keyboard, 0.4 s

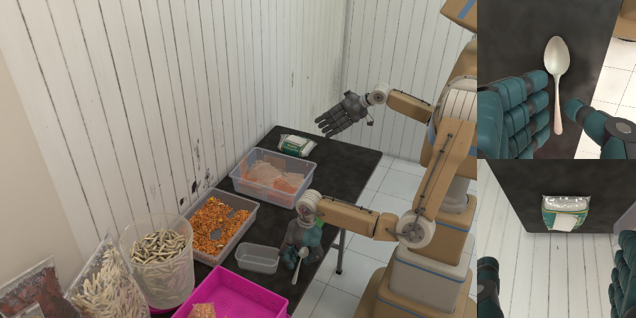R 376 1064 1779, -65 64 40, -52 0 -85, 156, tips 0 -96 181, 43 93 184, 14 93 184, -14 93 184, -43 93 184. L 150 1227 1085, -9 100 4, 93 9 -36, 22, tips 0 25 181, 43 -22 184, 14 -22 184, -14 -22 184, -43 -22 184. Camera 2031, -4 58 81, 100 6 0

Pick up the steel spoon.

R> f1 L> d5 f19 w3 k1 l1
